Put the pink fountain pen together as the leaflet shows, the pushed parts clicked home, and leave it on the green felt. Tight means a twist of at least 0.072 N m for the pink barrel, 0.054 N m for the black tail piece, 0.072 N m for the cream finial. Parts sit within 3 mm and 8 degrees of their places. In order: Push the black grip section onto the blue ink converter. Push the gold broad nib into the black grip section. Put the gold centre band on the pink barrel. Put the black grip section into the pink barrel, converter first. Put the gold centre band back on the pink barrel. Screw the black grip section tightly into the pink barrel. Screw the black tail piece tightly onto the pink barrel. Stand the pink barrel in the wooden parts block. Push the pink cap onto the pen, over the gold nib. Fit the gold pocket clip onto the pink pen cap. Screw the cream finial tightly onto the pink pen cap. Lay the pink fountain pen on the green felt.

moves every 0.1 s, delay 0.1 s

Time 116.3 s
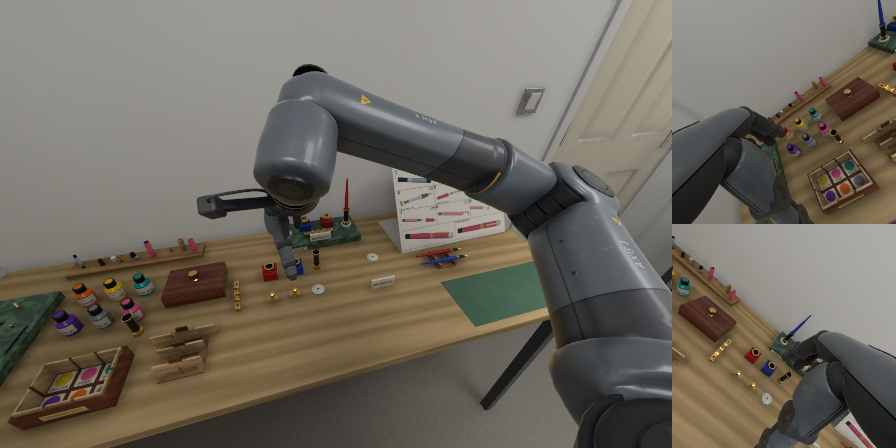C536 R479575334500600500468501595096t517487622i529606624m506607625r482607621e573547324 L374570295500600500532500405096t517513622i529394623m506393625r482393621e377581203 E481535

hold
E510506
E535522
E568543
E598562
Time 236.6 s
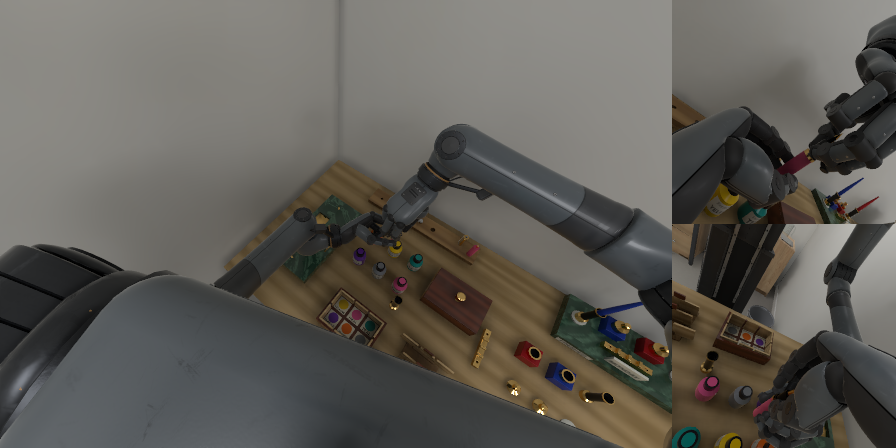C560 R538636321501600500416501446012t517532623i525561624m506561624r487540566e606576267 L537649324586501450450502414009t516466623i525440624m506441624r486457556e431621261 E520560

Rt500503500i500496500m500496500
R500500500500501500500t500504500i500495500m500496500
R500500500500505500500t500499500i500495500m500501500
R500500500500511500500i500495500m500501500
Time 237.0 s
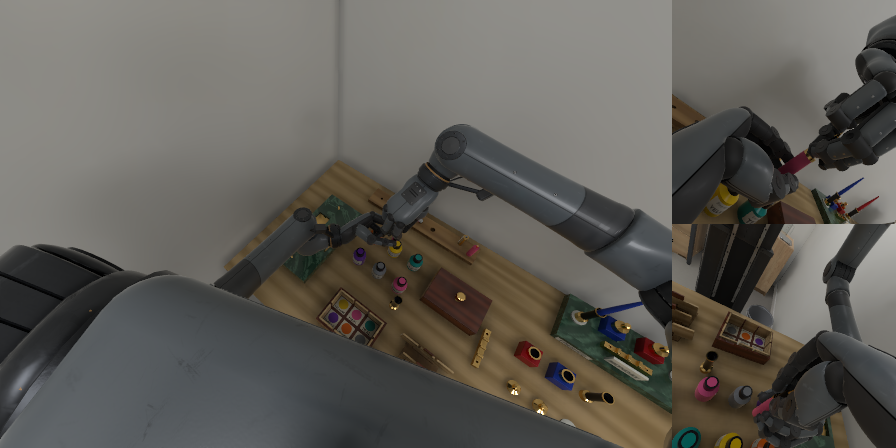C560 R538636321501600500415501447006t517535624i524556625m506557625r487540566e606576267 L537649324586501450450502414009t517466623i525440624m506441624r486457556e431621261 E520560

R500500499500519500500t500504499i500499499m500497499
R500500499500528500500t501511497i500498498m500494498r500501498
R500500499501538500500t501513496i500498498m500493497r500500497
R500500499501546500500t501512496i500496498
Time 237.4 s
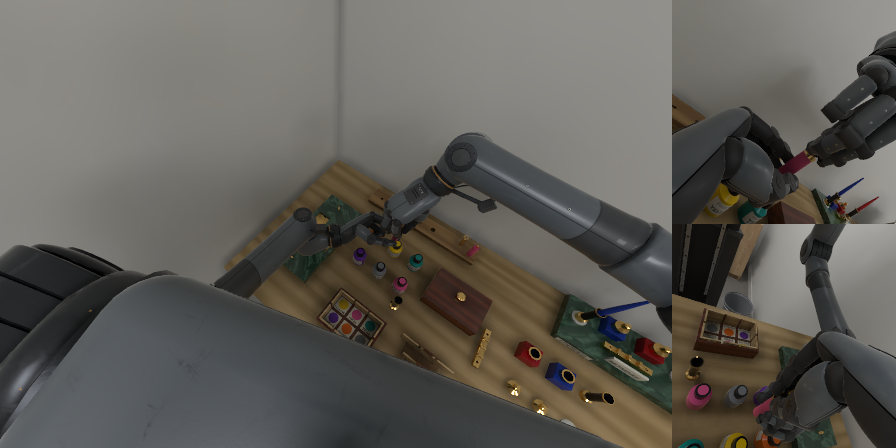C560 R538636321501600499404501473003t517535623i524553624m506557625r487540566e611577261 L537649324586501450450502414009t517466623i525440624m506441624r486457556e431621261 E520560

R500501499501550500500t501513496m500492496r500500497
R500501499501550500500t501513496i500495499m500490496r500500497
R499501500501550500500i500496499
R499501500501551500500i500497499m500489495r500500497
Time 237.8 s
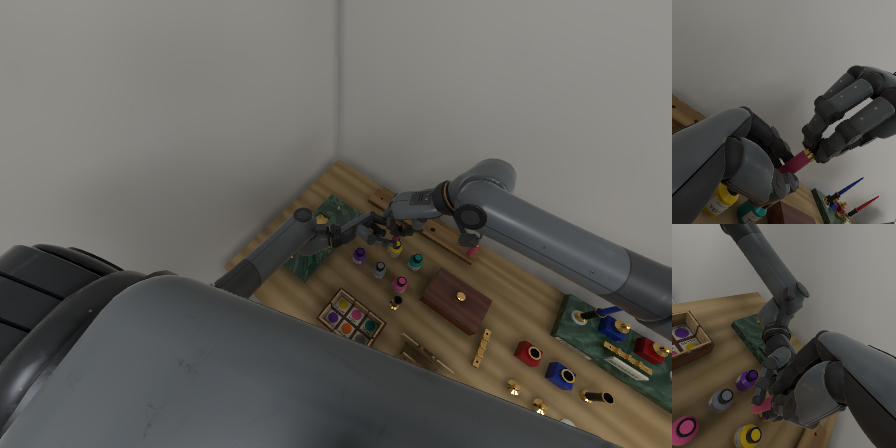C560 R537636321501600499410502543001t517538623i524551623m506559625r487540562e617578246 L537649324586501450450502414009t517466623i525440625m506441624r486457556e430621261 E520560

R499502500501551500500e481543476
R499502500501551500500
R499502500501551499500r500501498
R499502500500551499500
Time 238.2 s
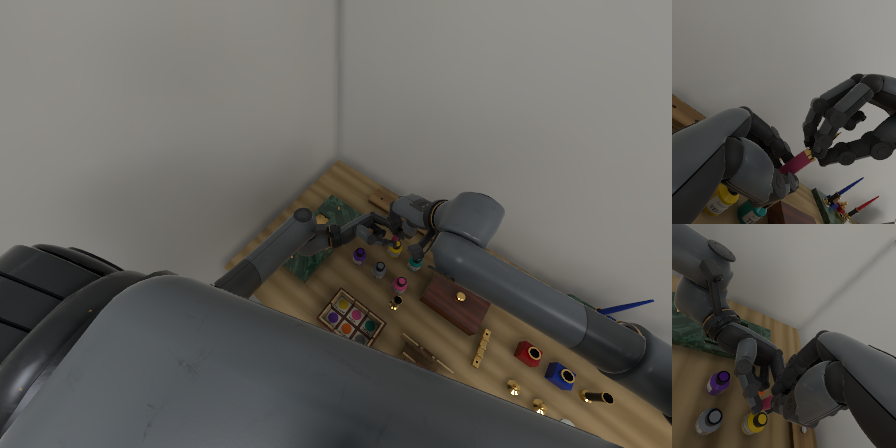C560 R537636321500600499465501594000t517538623i524550623m506558625r487540559e610595237 L537649324586502450450502414009t517466623i525440624m506441624r486457556e430621261 E520560

R499502501500552499500e456535512
R500501501500550499500i500499499r500501499
R500501500500542499500
R499501499499533499500t501513495i500498499m500488494r500501499
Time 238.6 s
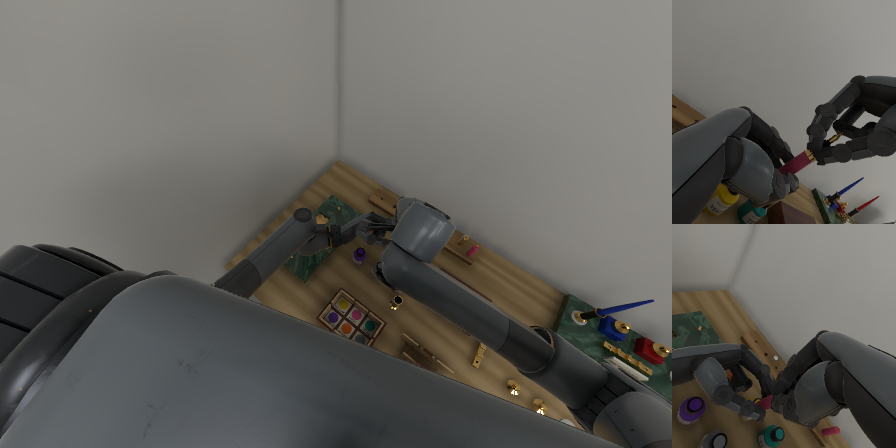C560 R537636322499600500539500592000t517538623i524551623m506558625r487541558e592610240 L537649324586501450450502414009t517466623i525440624m506441624r486457556e431621261 E520560

R499501499499519499500
hold
hold
R501501499499499499500t500509497i500498500m500490496
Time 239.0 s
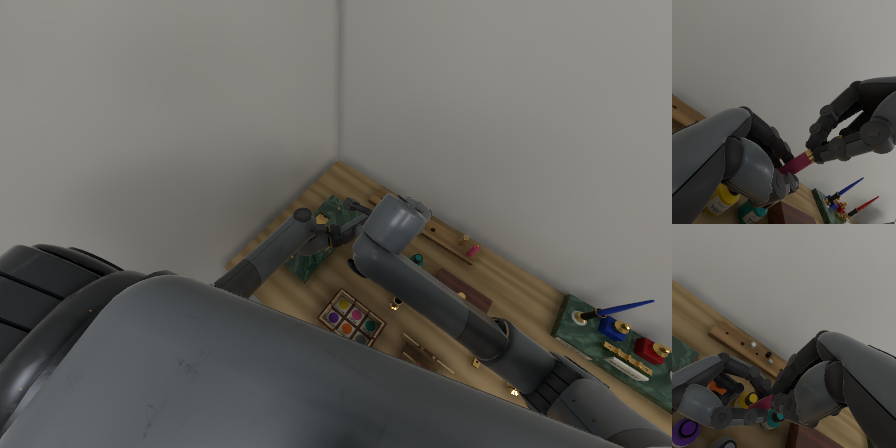C560 R537636322500600500566500575000t517539623i524551623m506558625r487542557e583614243 L537649324586501450450502414009t517466623i525441624m506441624r486457556e431621261 E520560

R500501499499498499500t500503499i500499500m500497499
R499501499500496500500t500499500i500501500m500501500
R500501499500494500500t500499500i500502500m500502500e509497499
R501501499500489500500t500498500i500503500m500502500
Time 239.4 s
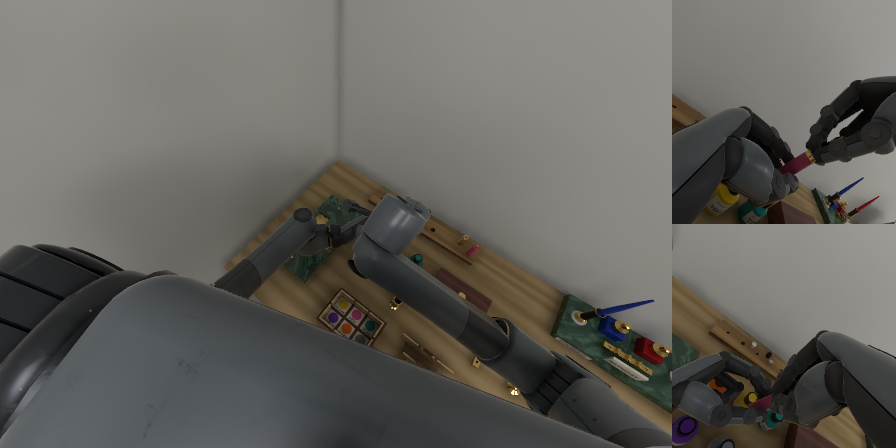C560 R537636322501600500564500577001t517537623i524551623m506559625r487542557e583614243 L537649324586501450450502414009t517466623i525441624m506441624r486457556e431621261 E520560

R501501499500481500500t500498500i500503500m500503500
R501501498499466500500t500494500i501508501m500505500r500499502
R501501498499453500500i501511501m500505499r500499505e547473484
R502500498499447501500t500495500i501513502m500502499r500498506
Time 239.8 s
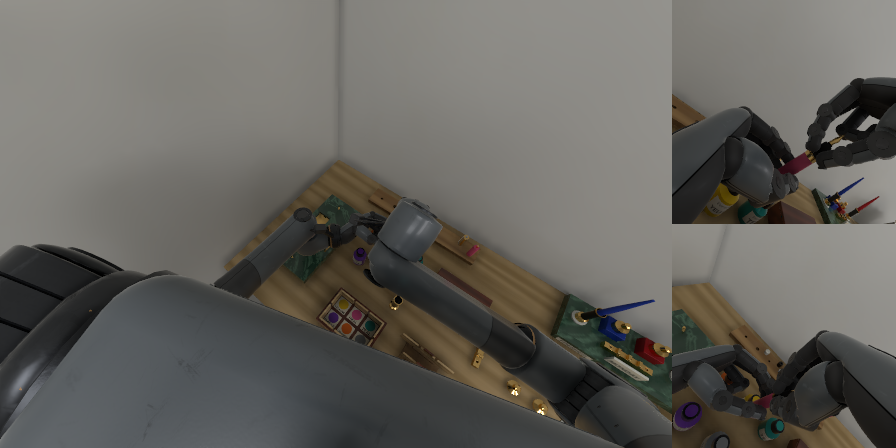C560 R537636321501600500537500593007t517535623i524554623m506562625r487542557e593610240 L537649324586501450450502414009t517466623i525441624m506441624r486457556e431621261 E520560

R502500498499446501500i501511502r500499506
R501499500500446501500i500504501m500499500r500499505
R501498501500446501500i500499500
R501498501500448501500i500497500r500500502
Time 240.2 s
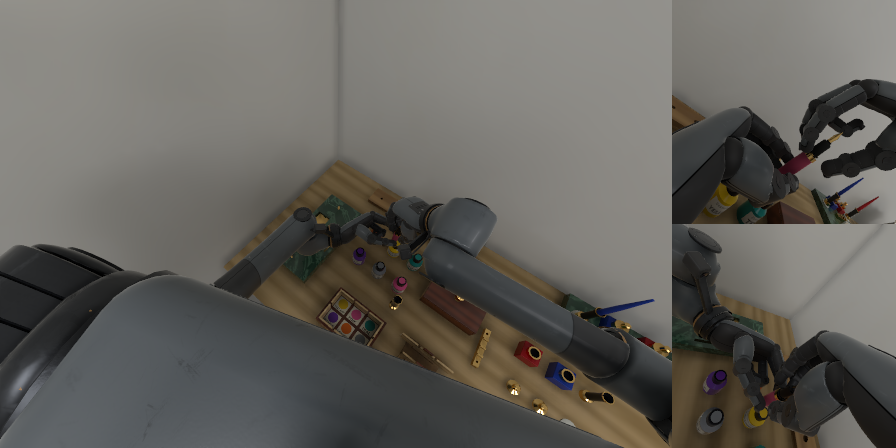C560 R537637320502600499458502591020t517530623i525568625m506565624r487540564e611593237 L537649324586501450450502414009t517466623i525441624m506441624r486457556e430621261 E520560

R501498501499449501500i500497500r500500501
R502498502499449501500
R501498502500449501500
R499497501500448501500
